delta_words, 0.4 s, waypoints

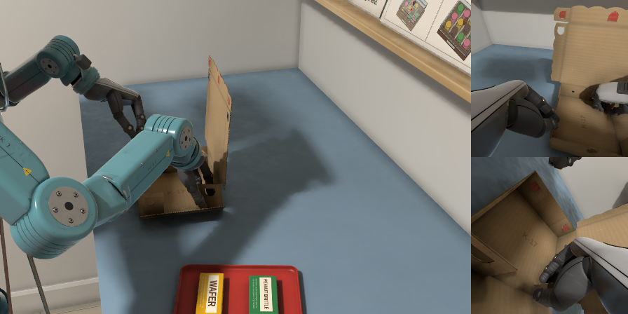R -66 659 1021, 29 96 -3, 10 0 100, 11, tips 15 22 123, 20 47 122, 4 50 124. L -215 571 1129, 34 76 -55, -71 -18 -68, 0, tips 14 -46 123, 21 -52 125, 5 -50 124. Base. Camera 1475, 0 48 87, 100 0 0

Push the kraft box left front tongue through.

R left 1 down 11 near 4 tipaway 0 close 4t501504500i500501501m500500500 L right 6 near 2 tipaway 6 cw 9 tipright 1t501491495i500507497m499502499 B500500500
